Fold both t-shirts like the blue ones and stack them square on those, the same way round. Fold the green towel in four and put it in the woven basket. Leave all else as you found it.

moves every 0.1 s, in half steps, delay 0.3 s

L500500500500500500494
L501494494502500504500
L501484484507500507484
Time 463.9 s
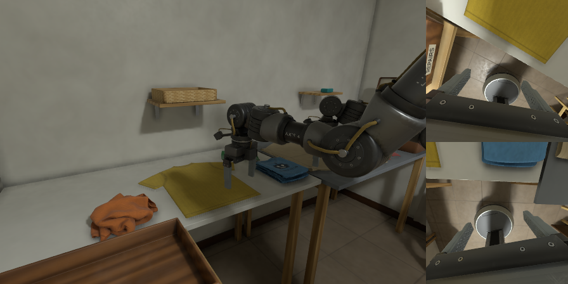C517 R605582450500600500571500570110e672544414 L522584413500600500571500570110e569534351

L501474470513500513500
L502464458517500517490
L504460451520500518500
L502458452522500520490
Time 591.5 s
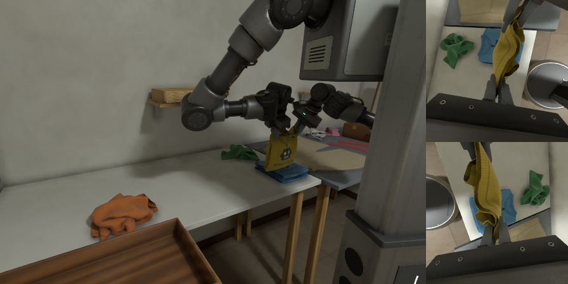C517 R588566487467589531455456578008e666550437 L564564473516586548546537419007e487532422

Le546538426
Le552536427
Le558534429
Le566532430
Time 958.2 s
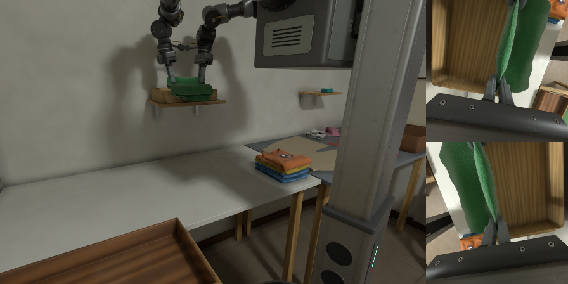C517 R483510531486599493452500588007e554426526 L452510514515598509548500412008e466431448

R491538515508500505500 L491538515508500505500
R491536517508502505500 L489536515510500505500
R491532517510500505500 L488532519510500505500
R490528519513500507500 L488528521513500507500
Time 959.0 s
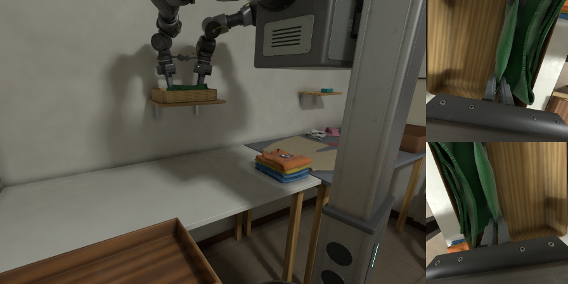C517 R480522537481598503452488587007e552435528 L449522520510598518547511413008e463440447

R481504536517500509500 L481504536517500509500
R483504534515500509500 L481504534515500509500
R486502527511500507500 L484502529513500507500
R490502521508500505500 L488502523508500505500
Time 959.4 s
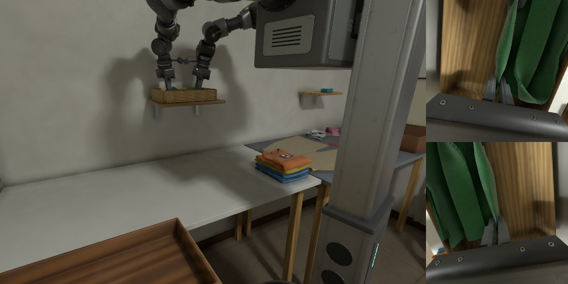C517 R477524544475596513453477585007e552437527 L445524526505596528546523414008e462443447

R493502513 L493502513506500503500
hold
hold
hold
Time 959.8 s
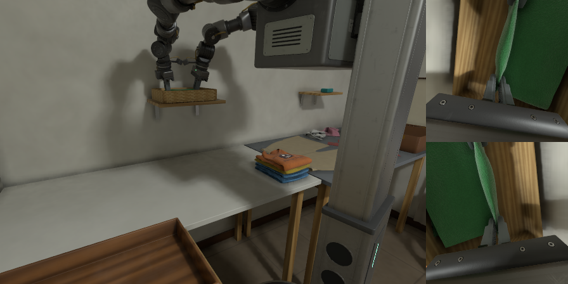C517 R474525549471594519454469583007e551438527 L442525531501594535545531416008e463445448

R500500500502502500500
hold
R498502502 L498500502
R497502506 L497500506
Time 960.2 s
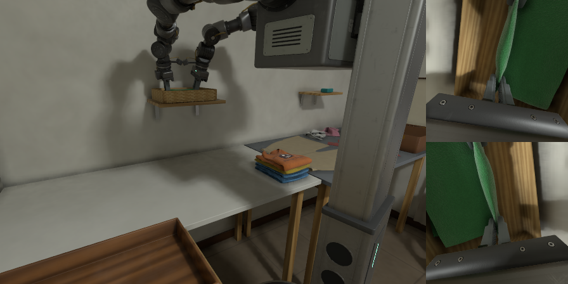C517 R474525549471594519454469583007e551438527 L442525531501593536545532417008e463445448

R495502508 L495500510
R495500510504500502500 L495502510502500502500
R495500510504500504513 L493500513504500504512
R493496513504500504500e500492498 L493496513
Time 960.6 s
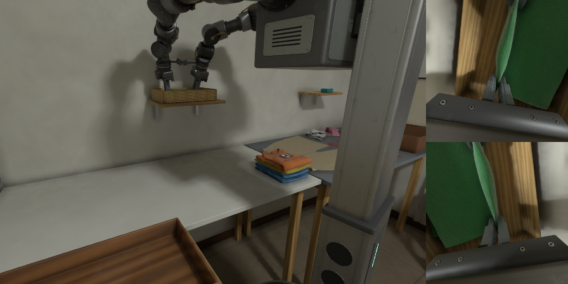C517 R474525549472594520455469584007e551438527 L442524532501593536545532417008e464446449

R493494513506500503527 L493492513506500503526
R493490513508500503500 L493492515508500503500
R493490513508500503515 L491490515510500505515
R491488515508500505500 L491488515508500505500
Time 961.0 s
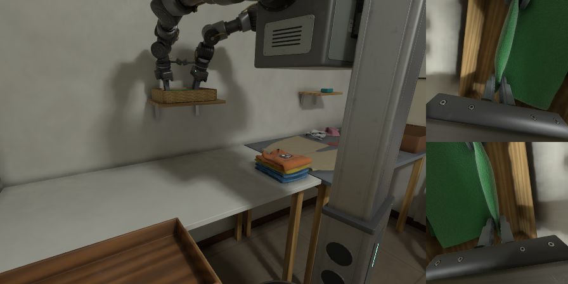C517 R472524552470593522455466583027e551437526 L441524534499593537545534417025e465447450

R493492511506500503500 L493490511506500503500
R497496506504500502500 L497494508
hold
hold
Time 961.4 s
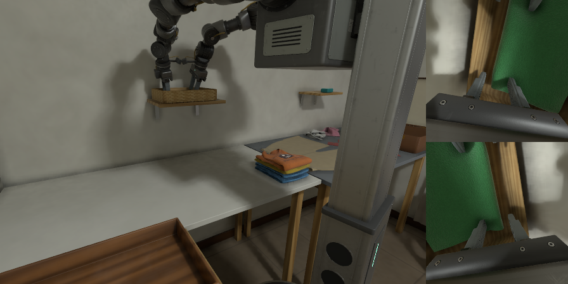C517 R471522554467590527456460581049e551437526 L439522537496590543544540419048e464446449

hold
R502482496 L502482496502500502500
R505462492502500502503 L505462492504500502504
R509442485504500504500 L509440483504500502500e465438465
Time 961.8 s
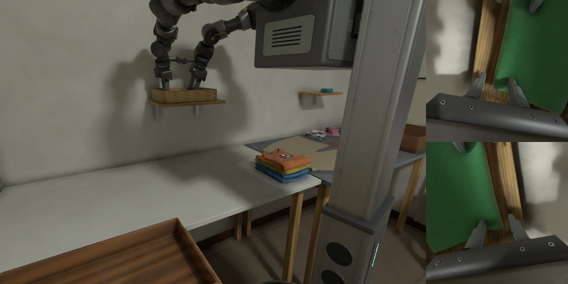C517 R471522555467590528456459580049e550436526 L439522538496590543543541420048e464446449

R514432479504500504513 L512428473504500502512
R520426474508498503500 L513424465508498503500
R528430472510496505511 L515428459512498505512
R536436471513496507500e541438509 L514434451514498505500
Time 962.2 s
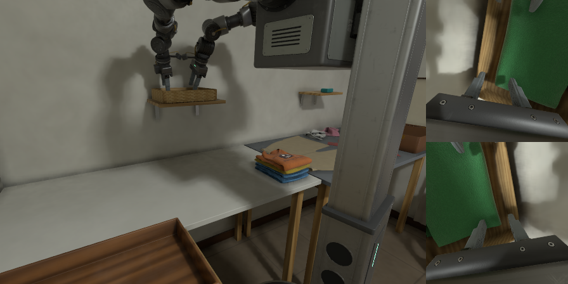C517 R471514553466589530457457579058e554429527 L440513536495589546543543421059e458436442

R546440470515496507511 L513438443514496505510
R554454469517496507500 L513456437514496505500
R556468469517494507509 L514470433516496505508
R560480469519492506500 L516484428516494503500
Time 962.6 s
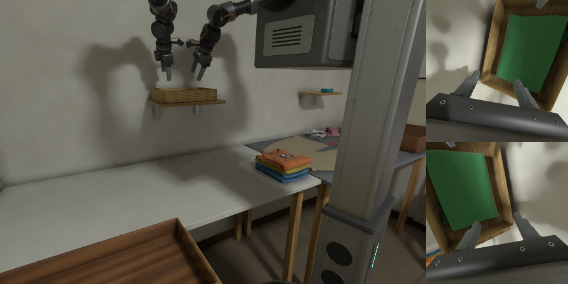C517 R478500547461585536457449575080e563416529 L443499527491584553543552426081e447425427

R564486470521490506508 L516490426516494503509e461492419
R570492470521490506500 L515494422518494502500e465496419
R570494470521490506504e524472498 L515494420518494502504
R562496477517492507500e514478495 L512498431514494501500
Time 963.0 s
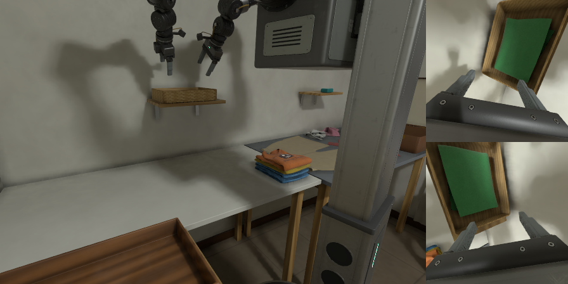C517 R490493541455577545457437565100e571409531 L446493513486577562544561434099e438422410

R545498482512496503500 L510498449510496501500
R523502492506498501500 L506502475
L501502494
hold
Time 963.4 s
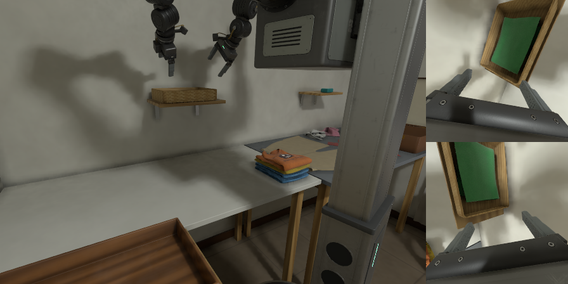C517 R503492535448568551457427553105e574405531 L448492498482569570545569444105e432423397

hold
hold
B497500500
B486500500
